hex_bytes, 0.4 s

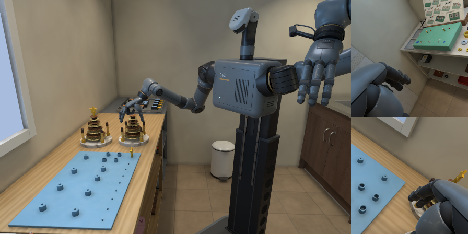R -242 419 1263, 0 99 -16, -100 -2 -8, 96, tips 17 -12 122, 29 106 124, 6 106 125, -13 40 67. L 331 120 572, 0 100 0, 53 0 85, 96, tips 17 13 122, 29 -106 123, 6 -107 125, -18 -107 121. Base. Camera 596, 0 30 95, 100 -1 0

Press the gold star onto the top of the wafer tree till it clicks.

9157EC92B7EF7BD84134E7FF8DA8107F2746809800765801800800800800800800800800800000800800800800800800800800800800800800800800800
